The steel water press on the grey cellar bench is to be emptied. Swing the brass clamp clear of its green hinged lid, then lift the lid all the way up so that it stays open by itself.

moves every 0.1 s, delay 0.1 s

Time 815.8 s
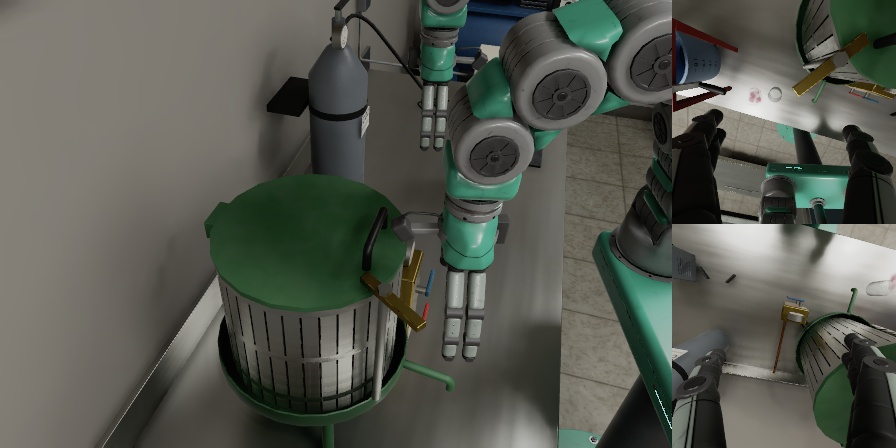C541 R542630474500600500494500400126t500425646i512574647m488574647e604554471 L536630367500600500506500600126t500575645i512426647m488426647e598554364

hold
R500499499500502500500t500506500i500494500m500494500 L500501499
R499499497499504501500t500512500i500489500m500489500 L500503499
R499498494498509503500i500489500m500489500 L500506498500500501500
R498497490497514504500t500510499i500490499m500490499 L500509497
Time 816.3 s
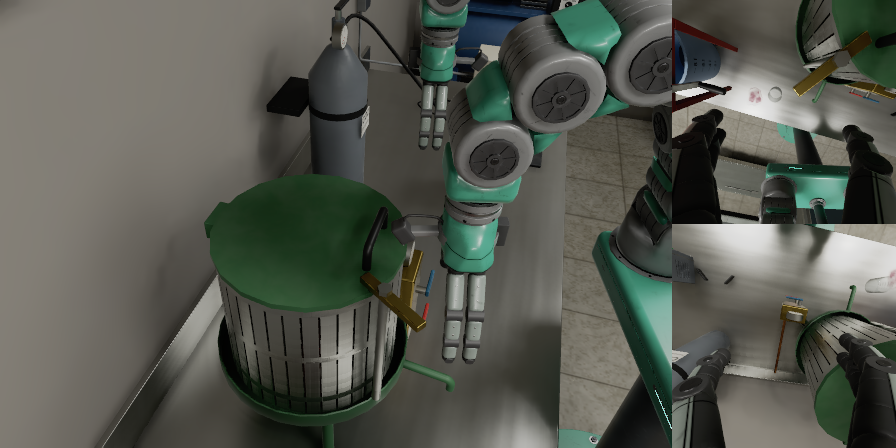C541 R542630473499600499490499400115t500433646i512566647m488566647e605554471 L536631367500600500506500600126t500575645i512426647m488426647e598554363

R497495485497517505500t500507500i500489500m500489500 L500513496500500502500
R497495481496518505500t500506500i500489500m500489500 L500518495500501502500
R497494476496519505500t500505500i500488500m500488500 L499522493500501503500
R496495471496519505500t500506500i500489500m500489500 L496524491500501504500
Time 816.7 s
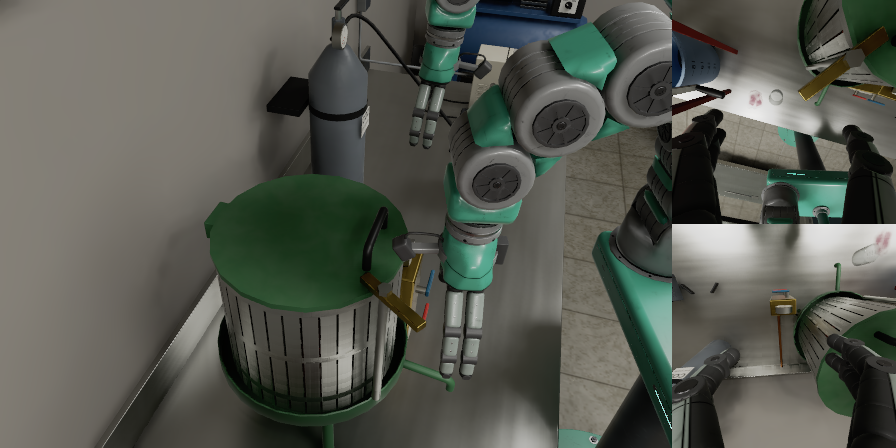C541 R540628467491600496467493406094t500442646i512553647m488553647e608552468 L536637365498600500506500600126t500575645i512426647m488426647e599555362

R494495468496519506500t500507500i500489500m500489500 L494523490500500504500
R493496467496519506500t500508500i500488500m500488500 L491521489501500504500
R493496468496519505500t500509500i500488500m500488500 L490515490501501504500
R493497467495519505500t500509500i500488500m500488500 L490509490500501505500
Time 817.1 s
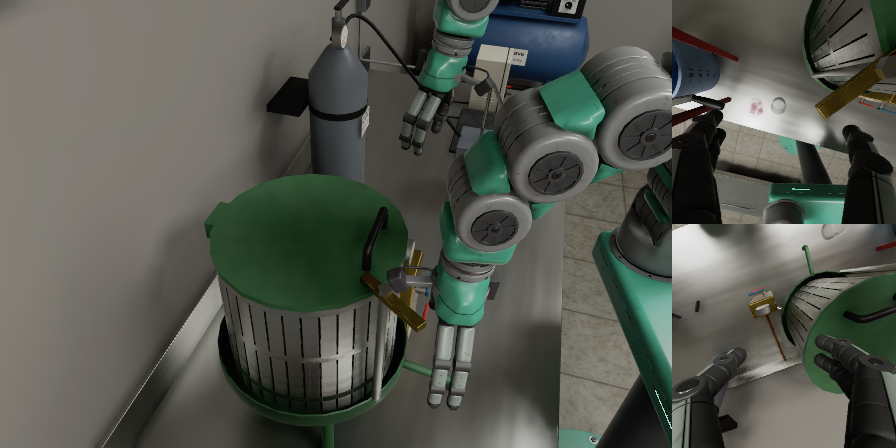C541 R537626455483598495446486417076t500449646i512542647m488542647e612552460 L533646362493600501507500600126t500575645i512426647m488426647e599558359

R492498466495520506500t500509500i500488500m500488500 L492505491500501505500
R492499467496519506500t500508500i500488500m500488500 L492502492500501504500
R492500467496519506500t500511500i500494500m500494500 L492501492500501504500
R491501466496519506500t500512500i500495500m500495500 L491500491500501504500
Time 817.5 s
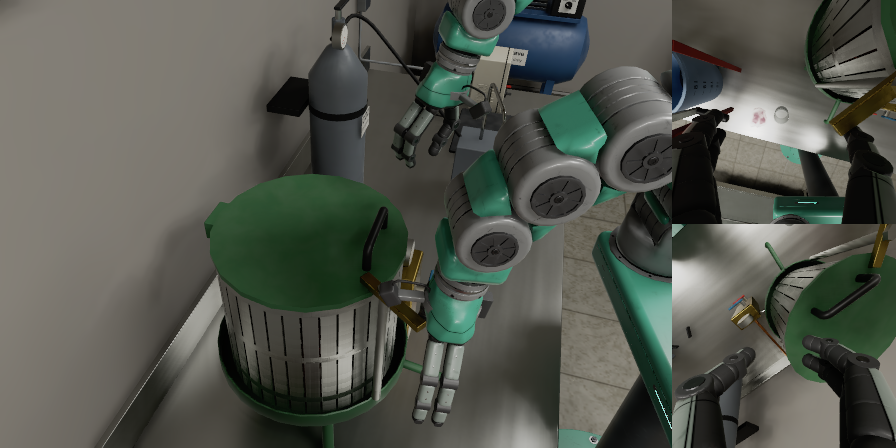C541 R533625440473596496424476439049t500460646i512526647m488526647e614553449 L529648358487599502509500600126t500577645i512426647m488426647e598559356

R490503466495519506500t500512500i500497500m500497500 L489500490500500505500
R489506467496519505500t500501499 L486499489500499505500t500493503
R488508470496519505500t500507498i500492498m500492498 L486500491501499504500t500494503
R487510472496519506500t500504500i500499500m500499500 L485500492501499504500t500493503
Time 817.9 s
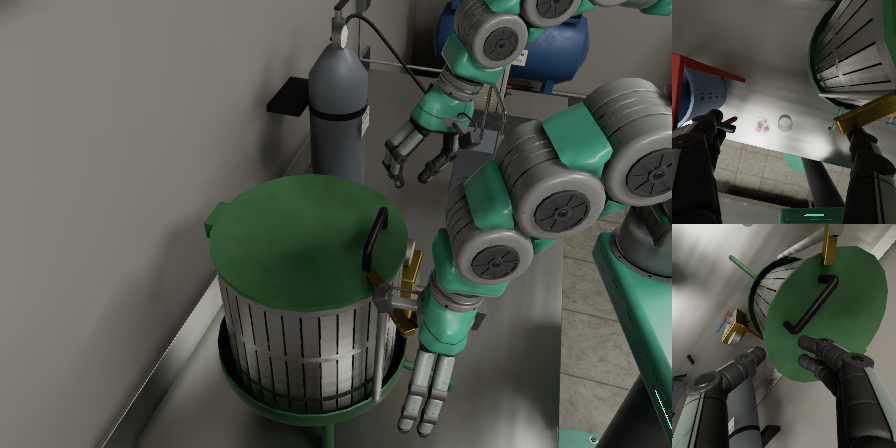C541 R528627426465594499413468463036t500470646i512523647m488523647e615556437 L524648354481598502511500599126t500579644i512426647m488426647e598560354

R488512475495519506500i500501500m500501500 L485500493500499504500
R488514479495520506500t500501501i500503501m500503501 L485500494500500505500t500493503
R489515484496520505500t500502500 L485500496500500505500
R489515487496519505500i500501500m500501500 L484500498500500505500t500494502
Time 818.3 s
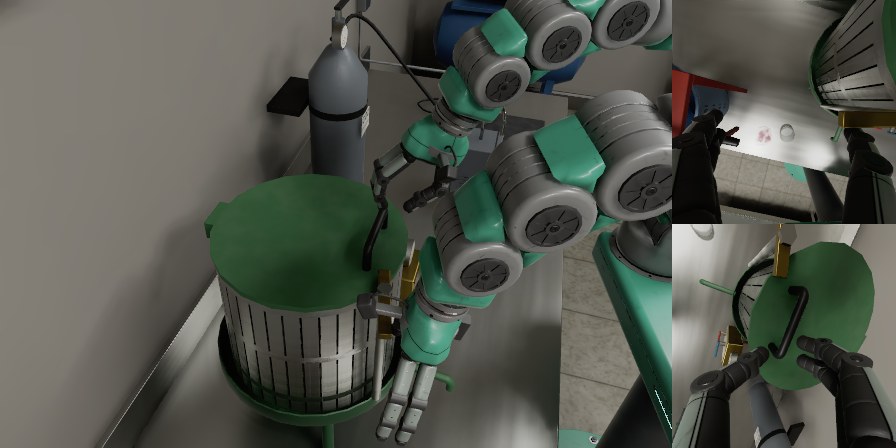C541 R522632417458591505409459491030t500475646i512522647m488522647e614563426 L518648352475597503512500599126t500576645i512426647m488426647e596561351

R490514491496518506500 L484500500500499504500
R491513494496517506500 L484500502500499504500
R493512496497514504500 L484499504500499504500
R494511498497512503500 L485499505500500503500
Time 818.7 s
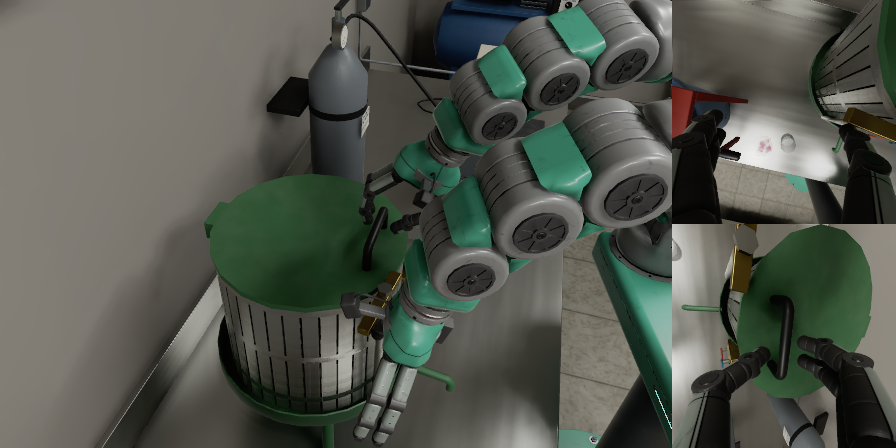C541 R519637414454588511413453513029t500476645i512522647m488522647e613570418 L513648352471596504512500599126t500572647i512426647m488426647e593562351

R494509500498509503500 L487500505501500503500t500501500
R495508500499505502500 L489500505t500502499
R497507500 L492500505500499502500t500504499
R498505500500501500500 L493500505
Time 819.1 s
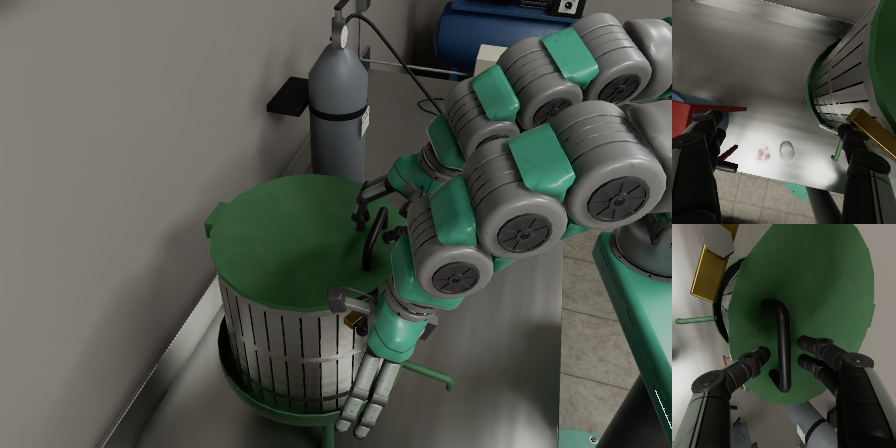C541 R516641413452587515417450526029t500476645i512523647m488523647e611574415 L507648354467594505514500599126t500570647i512426647m488426647e591564351

R498502500 Lt500505498
Lt500506498
Lt500506497
Lt500507497
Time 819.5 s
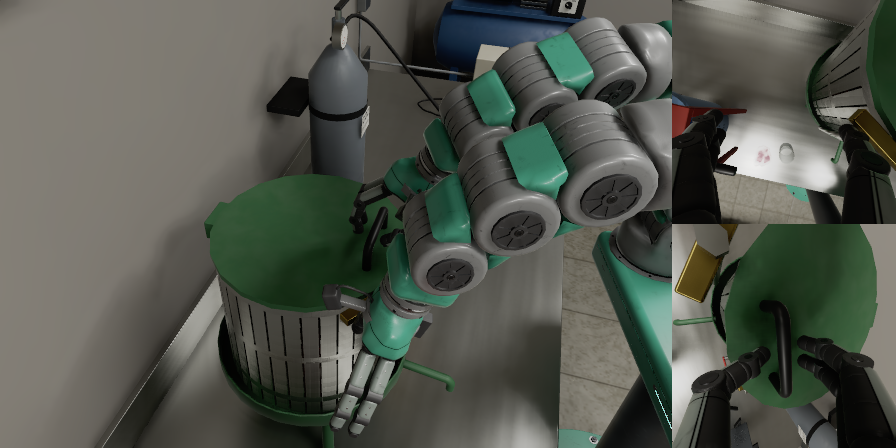C541 R515642413453587516418450527029t500476645i512523647m488523647e610575415 L506649355466594504513500599126t500571647i512426647m488426647e590564352

Ri500499500m500499500 Lt500507497
R500501500t500505500i500495500m500495500 L500498501501499501500t500508497
R499502501 L501498500501499503500t500508497
R498503501t500505500i500495500m500495500 L503497498501499506500t500509496
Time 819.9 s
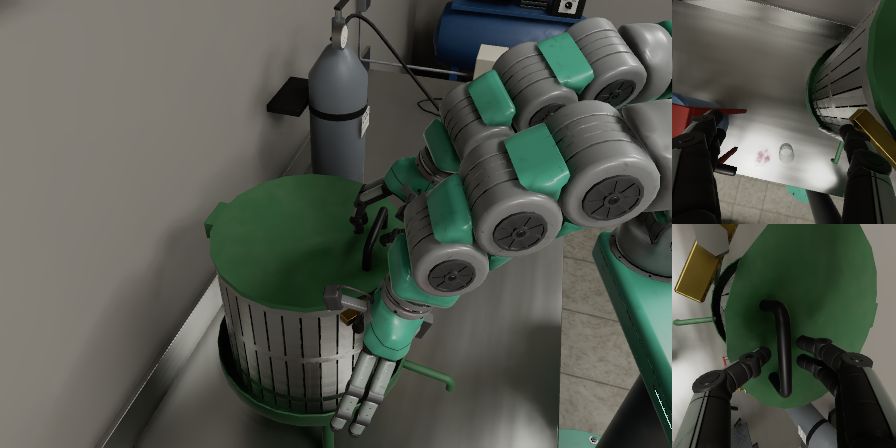C541 R515642413452587516418450527025t500478645i512520647m488520647e610575415 L506648355466594504513500599126t500573647i512426647m488426647e590564352

R498503501t500505500i500495500m500495500 L505496496501500509500
R498502500t500505500i500495500m500495500 L506495495502500513500
Rt500505500i500495500m500495500 L504493496502499516500t500501499
R500500500t500505500i500495500m500495500 L504493498502499517500t500496502
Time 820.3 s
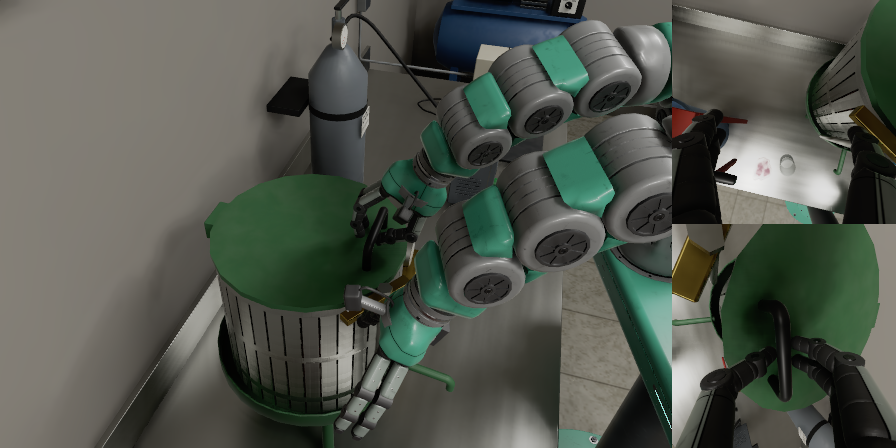C541 R514643414453587516418450527015t500484645i512516647m488516647e609575415 L507647353455589506513500599126t500580643i512426647m488426647e598562349

Rt500505500i500495500m500495500 L503491499502500517500
R500498500t500505500i500495500m500495500 L503490499502500518500t500496502
R499494500t500505500i500495500m500495500 L502491500502500518500
R497488501t500505500i500495500m500495500 L502490500501500518500
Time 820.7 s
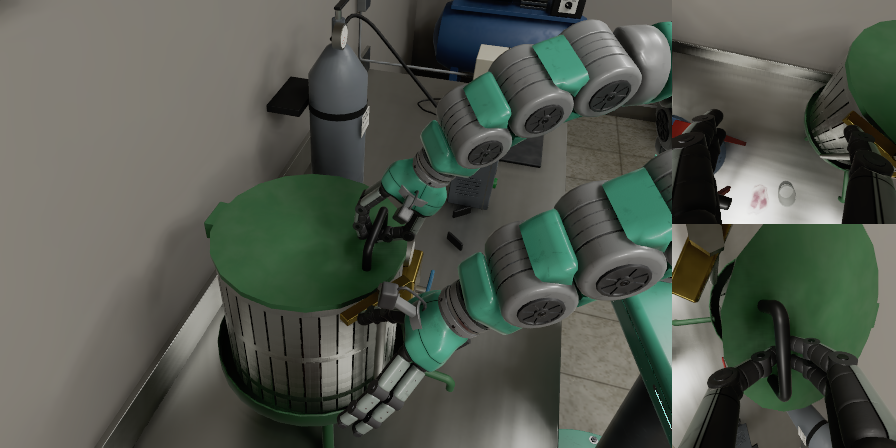C541 R514643414453587516418450527003t500490646i512509647m488509647e609575415 L508643353432573508512500599126t500576645i512426647m488426647e610563345

R496480502t500504498i500498499m500498499 L503492500501500517500
R493471502t500516492i500492496m500492496 L501494500502500517500
R489464503t500526485i500486492m500486492 L500495503502501518500
R485459504t500532481i500482490m500482490 L499497509502500518500
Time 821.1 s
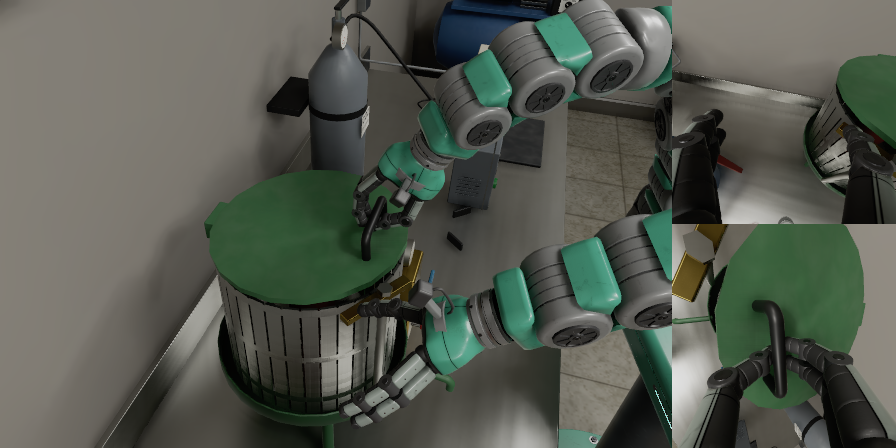C541 R513637414453587516418450527002t500486647i512505646m488505646e608573418 L508639353418556510512500599126t500575645i512426647m488426647e618566340

R482459505t500528483 L496498518502500518500e498516501
R481462506t500523487m500485492 L494501529502500517500
R482466506t500522487m500486493 L490501539501501515500
R485473505 L489502544501500513500
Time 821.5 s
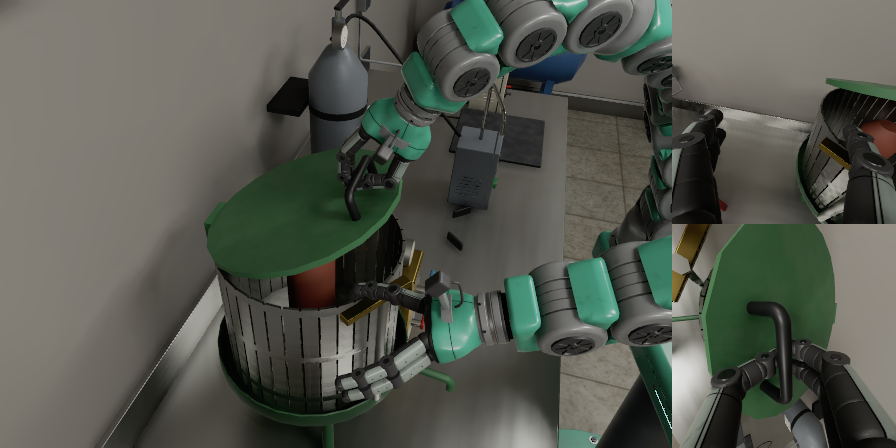C541 R506619416453587516418450526000t500495643i512500643m488500643e599569426 L506638362406531512512500599126t500575645i512426647m488426647e618572340

R489481504e476505518 L489502543501500510500
R492487503m500486492e483505513 L491502536501500508500
Rt500522487e491502507 L493502525
R499495501 L496501514500500503500
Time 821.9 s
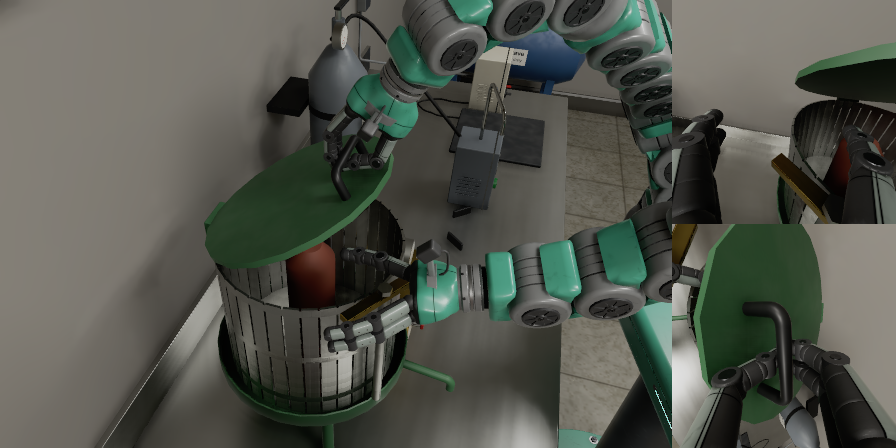C541 R502613418453587516418450527000t500495643i512500643m488500644e590570432 L503638378403519512512500599126t500575645i512426647m488426647e610576354

hold
hold
hold
Rt500516491i500490495m500490495 L499497500
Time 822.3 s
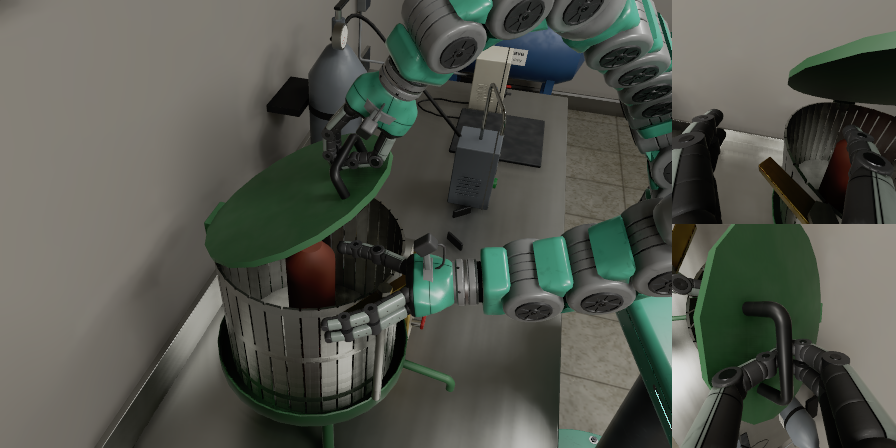C541 R502613418452587516418450527000t500495643i512500643m488500644e589570433 L502638380402517512512500599126t500575645i512426647m488426647e608577358

Rt500505498i500497499m500497499 L498492501500500501500
Rt500499500i500501500m500501500 L497487501500500502500
R501497500t500499500i500501500m500501500 L496485501501500503500
R503494500t500499499i500502499m500502499 L495483501501500503500
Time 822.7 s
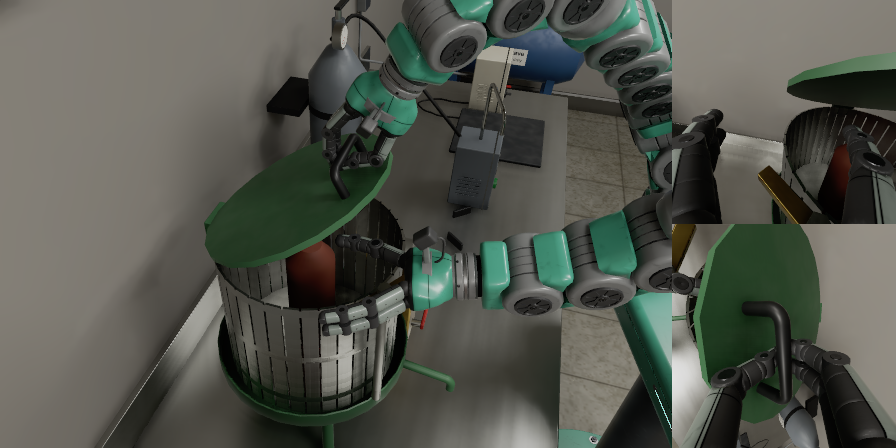C541 R502613418452586516418450527000t500493645i512502644m488501644e589570433 L501634381402515512512500599126t500575645i512426647m488426647e609576358

R506491500t500499499i500502499m500502499 L494483502500501504500
R510485500t500495499i500507500m500508500e509490499 L494485502500501504500
R516479502t500488499i500514500m500515500e516483497 L495487501500500504500
R524474507t500482498i500520499m500521499 L495487502500500504500
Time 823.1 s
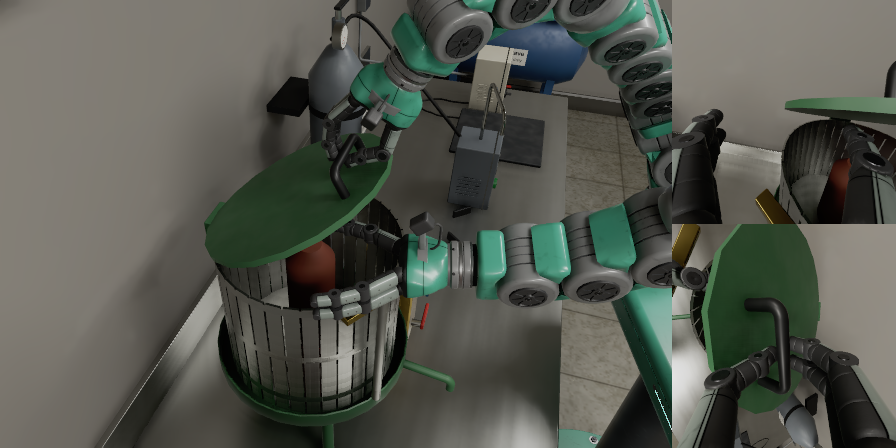C541 R504609418452587516418450527010t500485646i512512646m488512646e591569433 L499628381401510513513500599126t500575645i512426647m488426647e609575357

R528473513t500478499i500525499m500524499 L493486502500500504500
R531477521t500481501i500521501m500521501 L490482503501500504500
R533479528t500483501i500518501m500517501 L487476504502500505500e496496505
R533484532t500484501i500516501m500516501 L482471505502500505500
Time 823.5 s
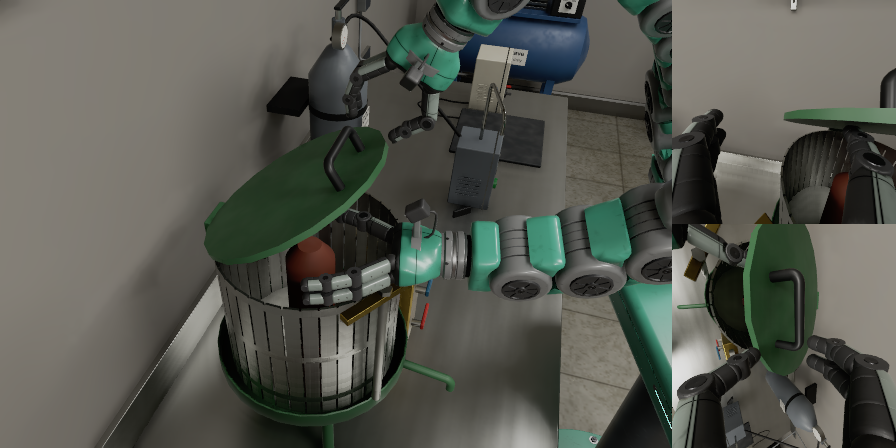C541 R516599424452586515418450526055t500463645i512535646m488535646e604559433 L496622382401505514514501599126t500575645i512426647m488426647e608575357

R531487533t500483500i500517500m500517500 L476466507502500504500
R528491532t500482500i500518500m500518500 L469461509
R523494530t500481500i500519500m500519500 L464460510503500502500
R520495525t500481500i500515501m500518500 L459461512
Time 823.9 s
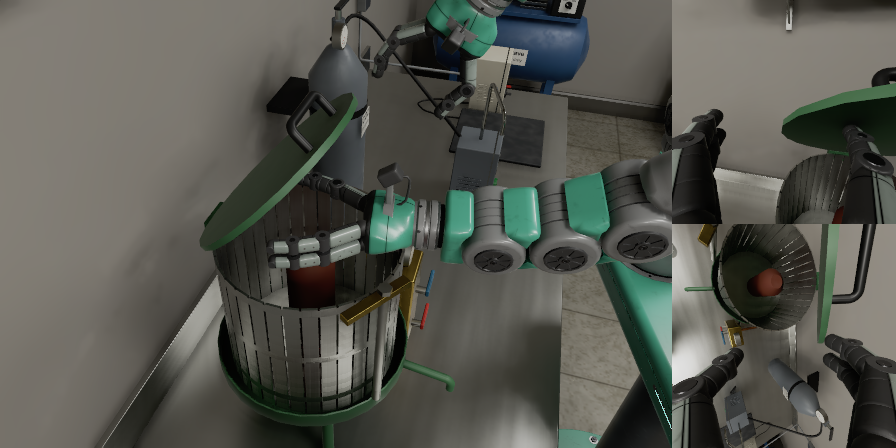C541 R527594436452586515418450527089t500446646i512552647m488552647e621551435 L487611385401502515515502599126t500575645i512426647m488426647e605572359

R516498521t500487501i500512501m500515500 L456466512502500501500
R512498516i500510500m500510500 L453471514
R508499512t500495500m500505500 L452476514502500501500t500498501
R504500506t500498499 L451481515
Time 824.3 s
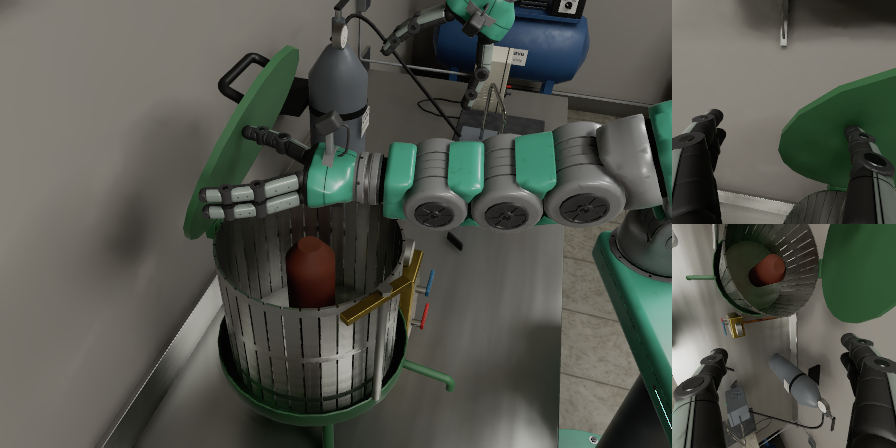C541 R535593445452586515418450526126t500427646i512572647m488573647e629548438 L467595392401501517517502599126t500577645i512426647m488426647e594570363

L453486514
L458492513501499500500t500497502
L465495510t500497502
L472499508501500501500
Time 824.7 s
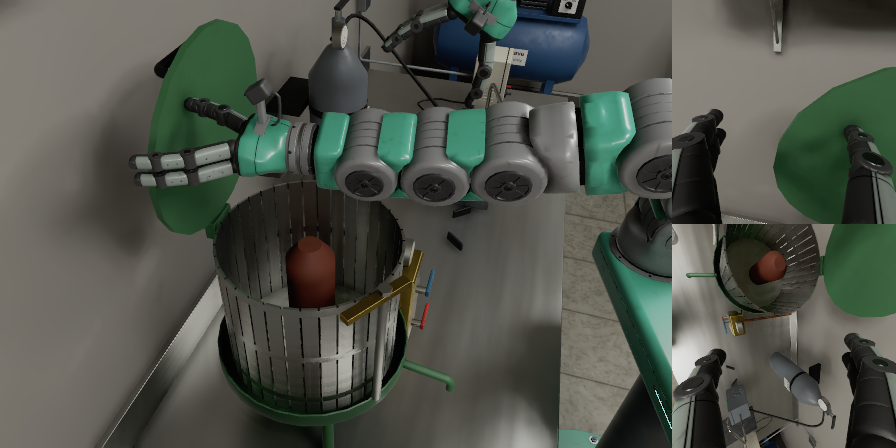C541 R536593446452586516418450527126t500426645i512574647m488574647e630547438 L449590398402501518518500598126t500577645i512426647m488426647e579574370

L479499506t500496501
L486501503
L491500502
L495500501t500496501
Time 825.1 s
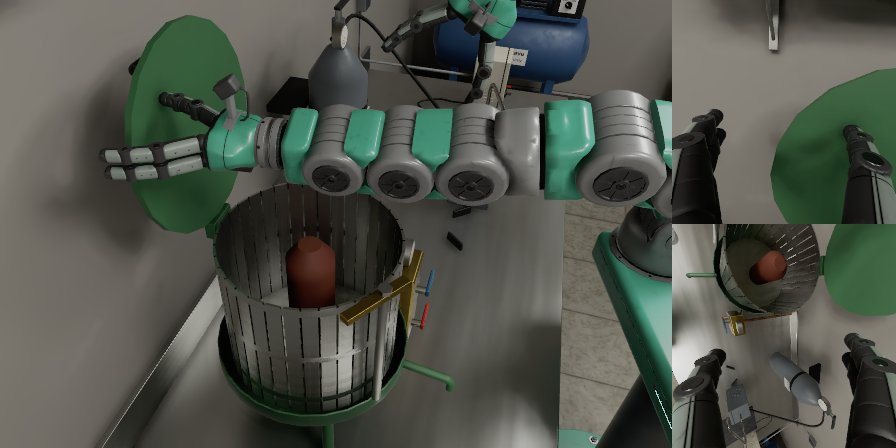C541 R536593446452587516418450527126t500425645i512574647m488574647e630547438 L442590400402500519519500598126t500576645i512426647m488426647e571579372

hold
L499500499
hold
L500500498
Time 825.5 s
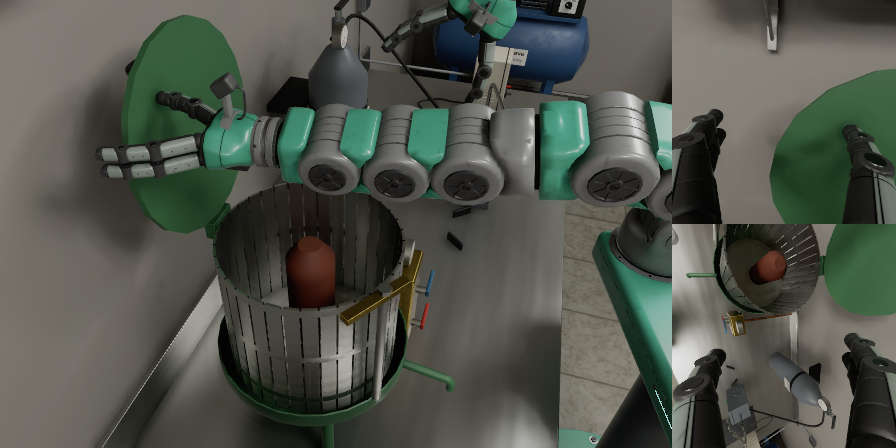C541 R536593446452587516418450527126t500425645i512574647m488574647e630547438 L441590401402500519519500598126t500575645i512426647m488426647e570579373

L507500497
L517500496
L533499494t500501500e530482498
L546499493
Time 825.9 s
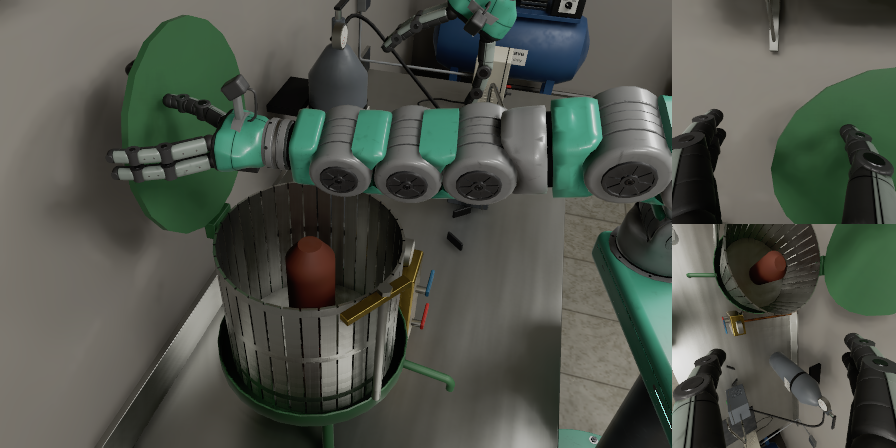C541 R536593446452587516418450527126t500425645i512574647m488574647e630547438 L446590400402499518518500598126t500572646i512426647m488426647e573578373

L554502491t500503499
L557500492500500499500
L556501492
L551501493
